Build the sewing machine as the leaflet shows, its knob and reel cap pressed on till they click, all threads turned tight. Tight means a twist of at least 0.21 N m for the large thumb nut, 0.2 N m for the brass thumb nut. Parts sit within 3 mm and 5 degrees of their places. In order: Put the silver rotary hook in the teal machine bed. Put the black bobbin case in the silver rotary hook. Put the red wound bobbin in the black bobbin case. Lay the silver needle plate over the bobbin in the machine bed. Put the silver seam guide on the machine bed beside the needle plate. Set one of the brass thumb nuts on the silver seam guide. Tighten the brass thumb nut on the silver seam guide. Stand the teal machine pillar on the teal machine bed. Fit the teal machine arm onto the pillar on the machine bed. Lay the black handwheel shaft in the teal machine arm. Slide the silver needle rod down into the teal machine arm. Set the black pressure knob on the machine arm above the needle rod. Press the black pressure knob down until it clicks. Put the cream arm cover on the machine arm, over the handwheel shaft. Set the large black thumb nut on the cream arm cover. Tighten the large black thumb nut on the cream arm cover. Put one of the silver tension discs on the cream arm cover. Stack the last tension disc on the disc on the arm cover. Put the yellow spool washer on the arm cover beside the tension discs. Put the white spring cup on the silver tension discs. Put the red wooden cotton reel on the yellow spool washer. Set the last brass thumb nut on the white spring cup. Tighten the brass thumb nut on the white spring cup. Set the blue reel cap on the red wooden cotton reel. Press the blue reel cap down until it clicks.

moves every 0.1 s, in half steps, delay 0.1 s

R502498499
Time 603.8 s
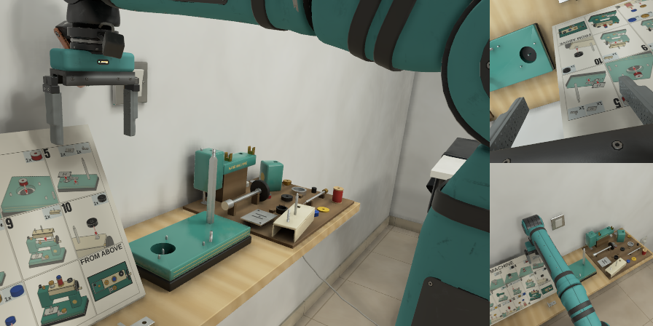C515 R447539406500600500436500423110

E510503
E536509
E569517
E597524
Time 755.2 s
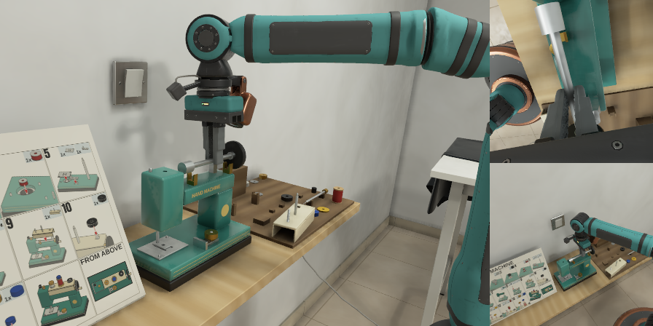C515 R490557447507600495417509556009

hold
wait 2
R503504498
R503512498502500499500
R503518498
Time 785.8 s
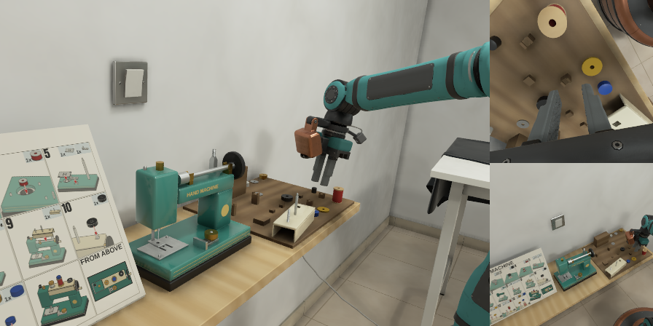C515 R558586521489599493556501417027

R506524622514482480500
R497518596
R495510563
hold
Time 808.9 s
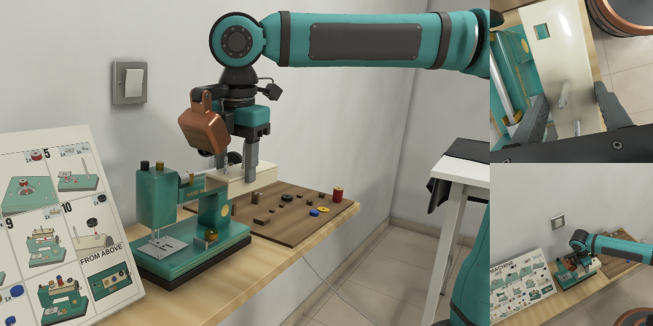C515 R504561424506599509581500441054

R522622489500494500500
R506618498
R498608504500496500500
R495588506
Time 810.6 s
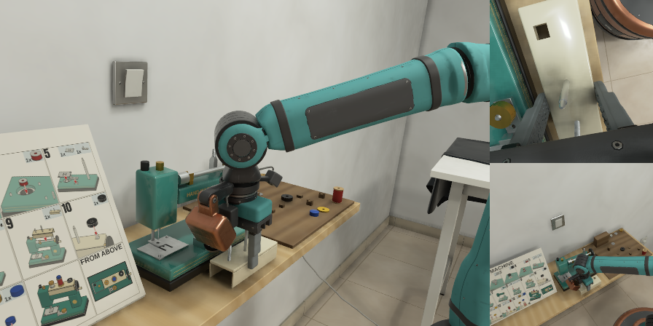C515 R506597423506599508583500444054

hold
R503498501500500500512
hold
hold
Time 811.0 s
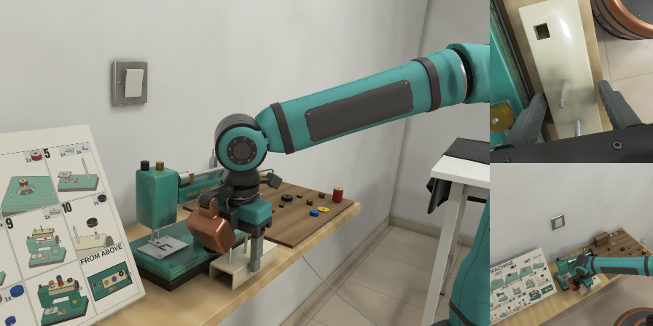C515 R506597423506599509583500444066

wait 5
R500498500
hold
hold
hold
R503482501
R503464501
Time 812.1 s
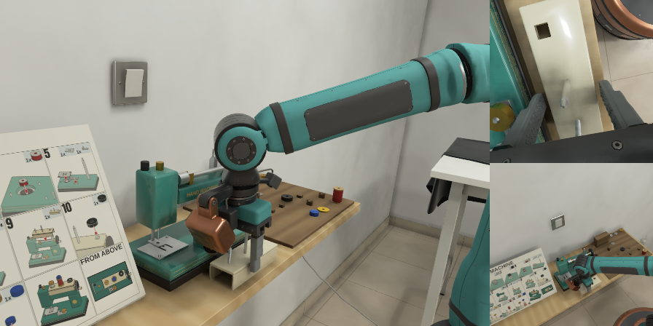C515 R505597423506599508583500444066

R503440501
R503422501
R500400500
R494382499
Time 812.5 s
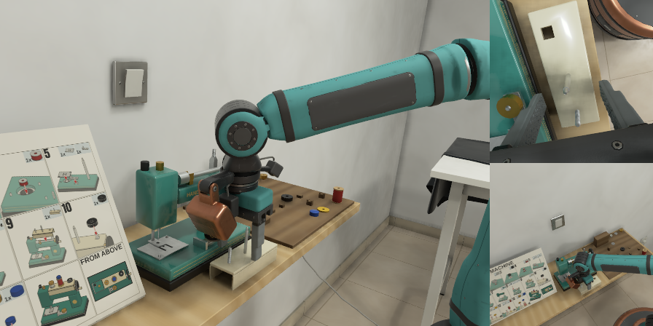C515 R505588424506599508583500444066

R476372500497502502500
R454374500495504503500
R429384502493506505500
R409394502493508505500
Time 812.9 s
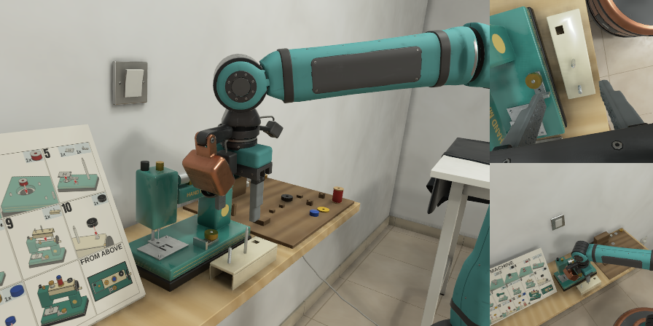C515 R502570423505600507582500443066

R395406503493508505500
R386416503494508505500
R382430502494506505500
R387444503494506505500
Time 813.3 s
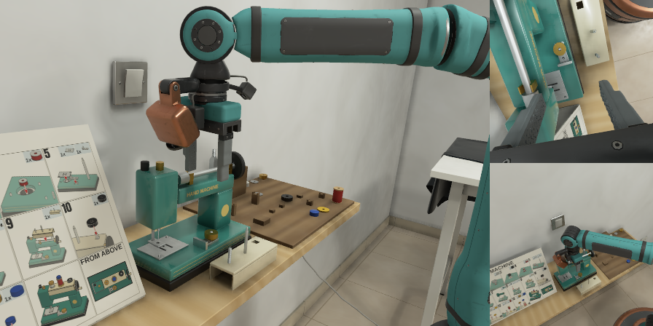C515 R486554424502600503580500440066

R406464502
R428484503
R457494501
hold
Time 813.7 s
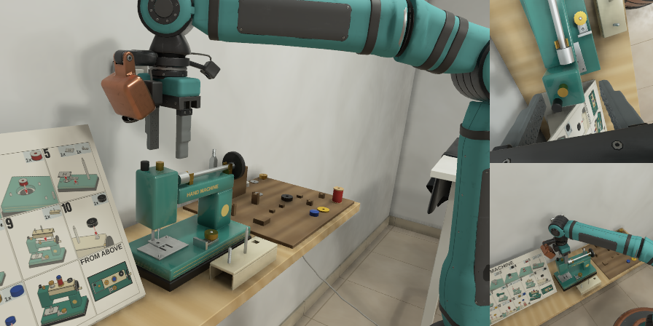C515 R468547424501600500578500438066

R496498501
hold
hold
hold
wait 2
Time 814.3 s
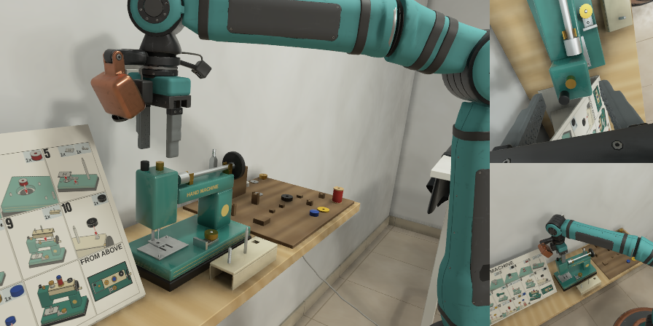C515 R467547424500600500578500438066

R503514500
R503530500
R502550499
R502556499
R503552500
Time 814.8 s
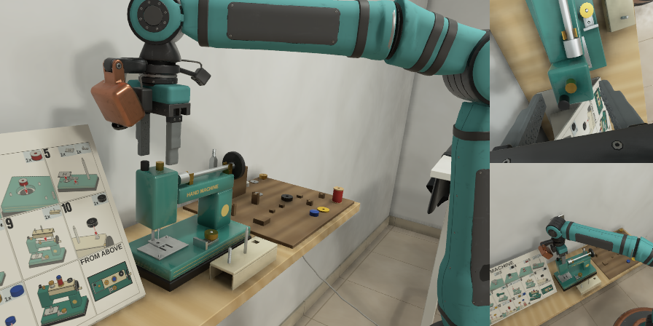C515 R467553424501600500578500438066

R503540500
R503524500
hold
hold
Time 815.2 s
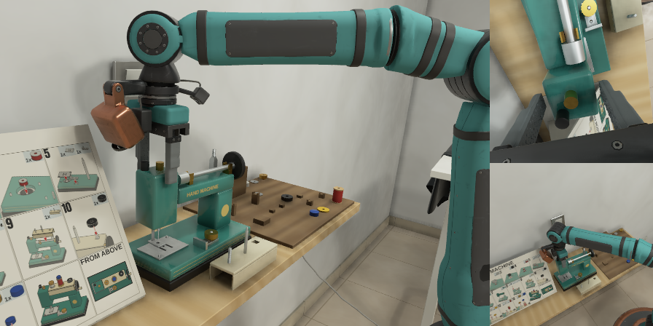C515 R466560424501600500578500438066

hold
R503498500498502501483
hold
hold
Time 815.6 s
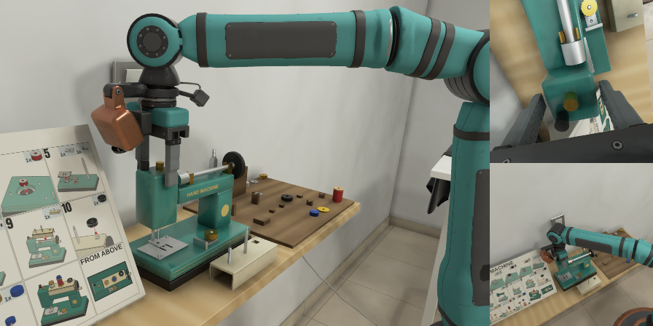C515 R466560424500600500578500438063

hold
hold
R503496500500500500494
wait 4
R504496502
hold
hold
R507494499500498500500
R509496498500494500500
R512496496500492500500
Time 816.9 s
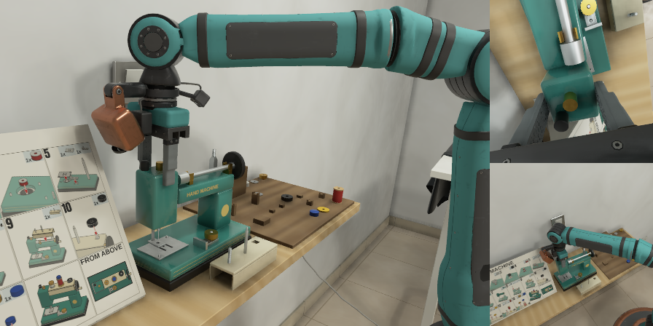C515 R467560424500600500578500438054

R513496494500492500500
R514496495500492500500
R514496495500492500500
R514496495500492500500
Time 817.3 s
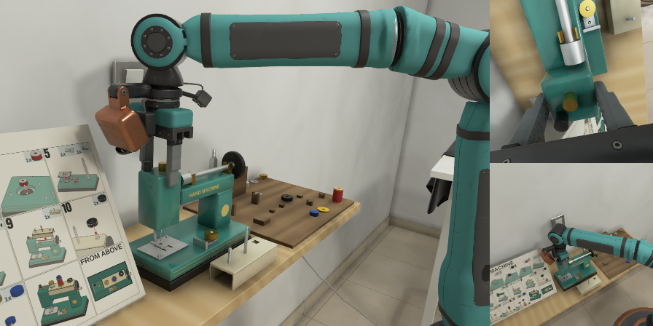C515 R468560423500600500581500441054

R512496496500492500500
hold
hold
hold
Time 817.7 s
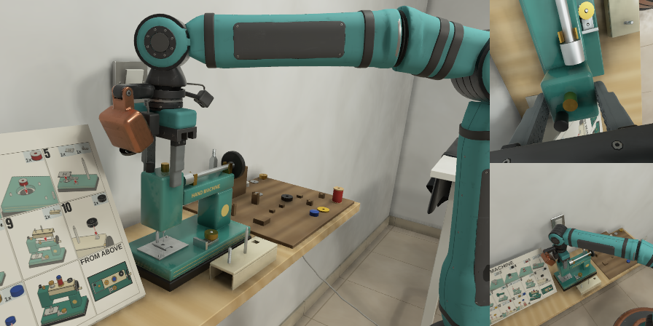C515 R469560423500600500583500444054

R504496499
hold
hold
R504496499500500500512
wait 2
R503496501
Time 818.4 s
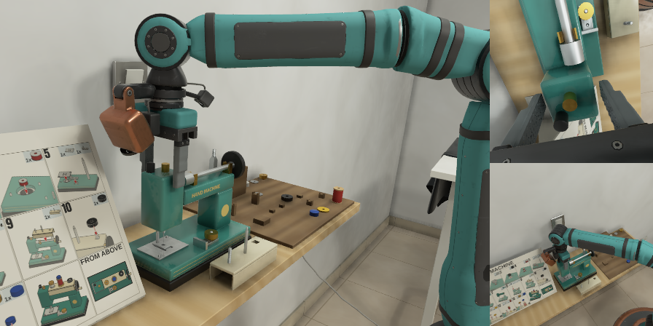C515 R470560422500600500583500444066

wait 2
R503482501
R503464501
R504442499
R513432501
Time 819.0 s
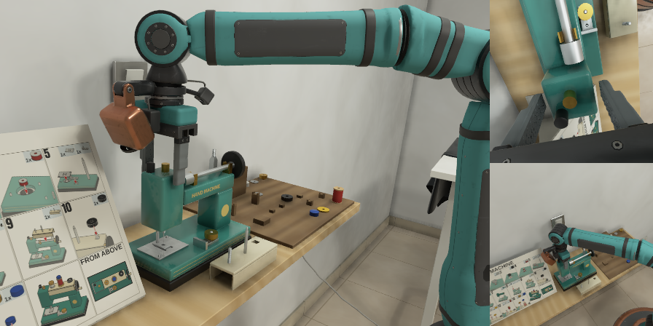C515 R470557422500600500583500444066

R549448501502500499500
R588474502505500497500
R619508502507500496500
R629534503507500496500
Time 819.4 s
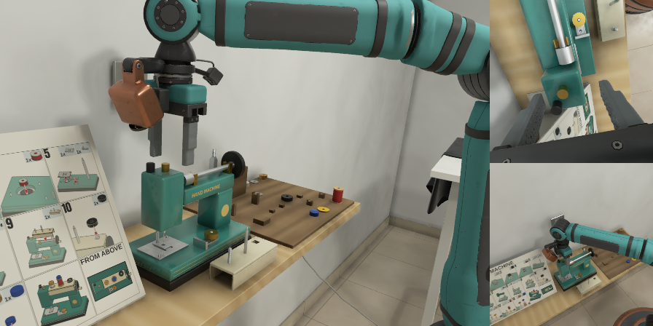C515 R475550423501600501583500444066

R623562504508500494500
R612582505508500494500
R592596504508500494500
R574600503507500496500
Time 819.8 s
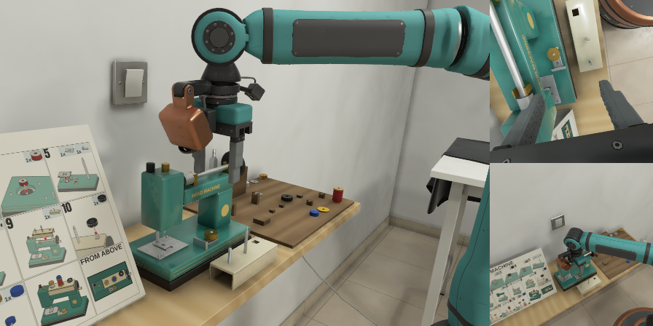C515 R497560423504600506583500444066

R552588502505500497500
R533566502
R517540501
hold
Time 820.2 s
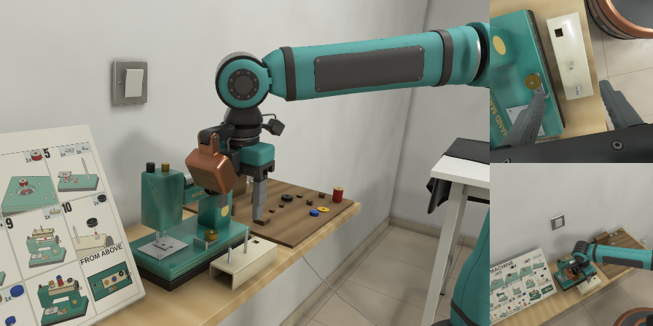C515 R505574424505599509583500444066

hold
hold
hold
R503512501
R503528501
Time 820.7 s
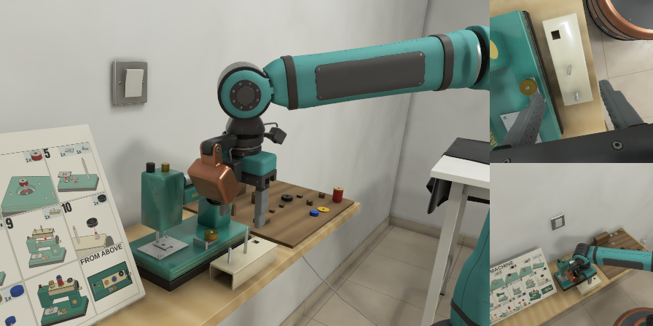C515 R505576423506599509583500444066

R503544501500502500500
R503552501
R503558501
R503560501
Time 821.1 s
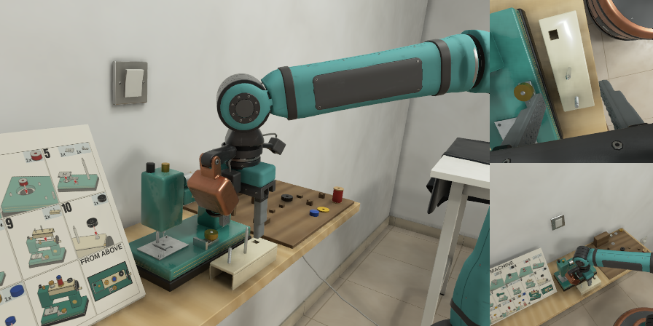C515 R506583424506599509583500444066

R503560501
R503556501
R502548499
R502536499
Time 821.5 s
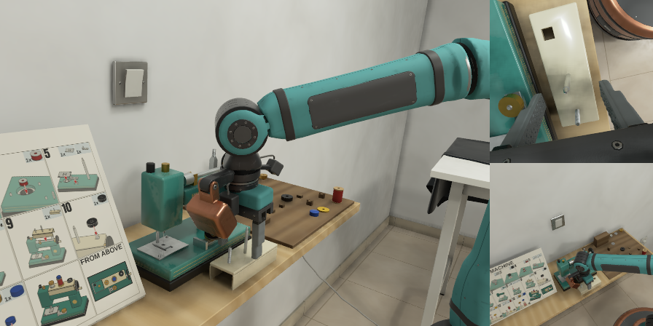C515 R506592424506599509583500444066

R502522499
hold
R503502501
hold
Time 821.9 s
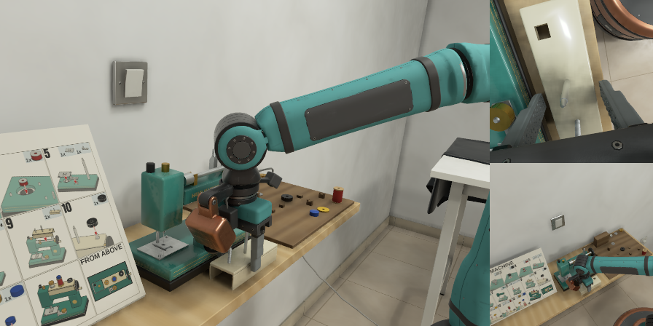C515 R505597423506599509583500444066

R503498501500500500478
hold
hold
hold
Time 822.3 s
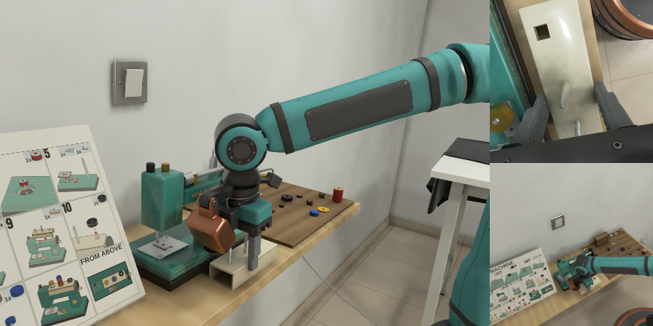C515 R506597424506599509583500444054

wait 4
R502498499
hold
hold
R502484499
R503464501
R503432501
R503406501
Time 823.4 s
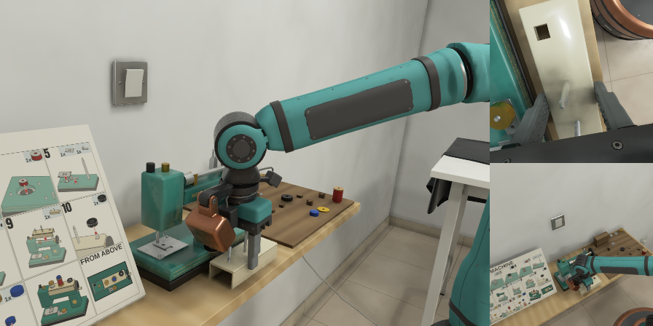C515 R505596423506599509583500444054

R501382502
R499370503
R493362507
R485362510
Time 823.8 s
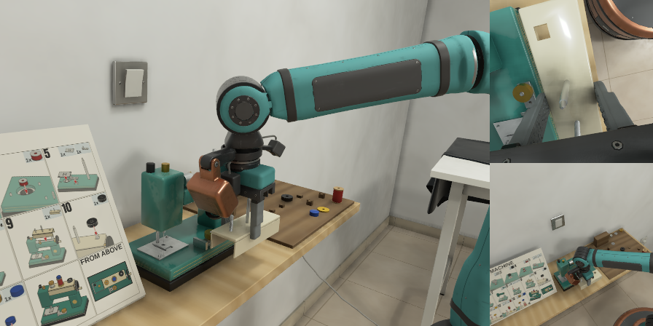C515 R505576424506599508583500444054

R472366519
R457374529
R439390542
R424406552
